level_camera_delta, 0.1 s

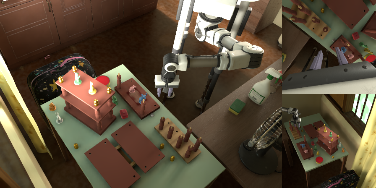R 172 1017 799, 0 100 1, -100 0 -5, 42. Base. Camera 1276, 4 79 61, 100 -5 0

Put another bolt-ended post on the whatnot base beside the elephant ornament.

R547500457500465500500 B500500500
